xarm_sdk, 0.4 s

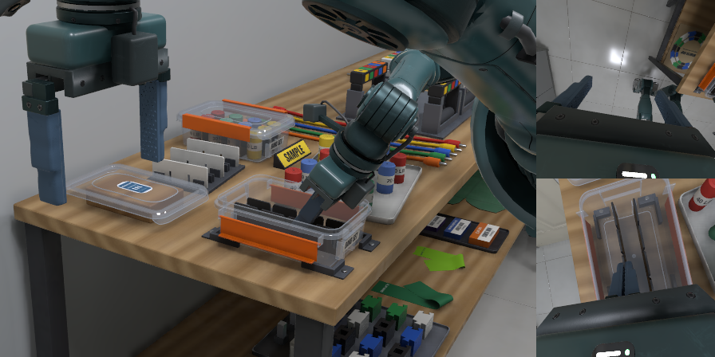R 410 -21 792, 51 1 -86, 1 -100 0, 2. L 397 380 1000, 0 0 -100, 0 -100 0, 110. Base. Camera 3 802 1213, 46 -81 -36, -86 -50 4
right.set_servo_cartesian([409.6, -21.4, 792.3, -179.8, -30.8, 0.3])
right.set_gripper_position(13)
left.set_servo_cartesian([396.5, 380.3, 1000.3, -180.0, 0.0, 0.1])
left.set_gripper_position(850)
base.move(0.0, 0.0, 0.0)

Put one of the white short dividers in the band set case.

right.set_servo_cartesian([409.4, -21.4, 786.8, -179.8, -30.8, 0.3])
right.set_gripper_position(91)
base.move(-0.1, -0.1, 0.0)
